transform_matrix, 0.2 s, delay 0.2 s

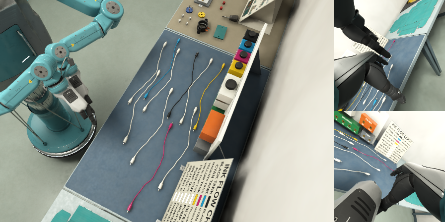R 491 71 217, 0 0 -100, 100 0 0, 72, tips 15 -12 123, 16 105 124, 6 44 75. L 424 112 161, 6 4 -100, -99 12 -6, 72, tips 15 12 123, 16 -106 124, 6 -44 74. Base. Camera 962 -32 1088, -27 34 -90, 71 70 6
right matrix: 0.000 1.000 0.001 0.491 1.000 0.000 -0.001 0.071 -0.001 0.001 -1.000 0.217; gripper: 0.072; thumb: 0.015 -0.012 0.123; index: 0.016 0.105 0.124; middle: 0.006 0.044 0.075
left matrix: -0.113 -0.992 0.063 0.424 -0.992 0.116 0.042 0.112 -0.049 -0.058 -0.997 0.161; gripper: 0.072; thumb: 0.015 0.012 0.123; index: 0.016 -0.106 0.124; middle: 0.006 -0.044 0.074
base: 0.000 0.000 0.000

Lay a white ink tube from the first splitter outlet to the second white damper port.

right matrix: 0.000 1.000 0.000 0.491 1.000 0.000 0.000 0.071 0.000 0.000 -1.000 0.217; index: 0.016 0.106 0.124; middle: 0.006 0.044 0.074
left matrix: -0.152 -0.986 0.062 0.430 -0.940 0.164 0.299 0.145 -0.305 -0.013 -0.952 0.159
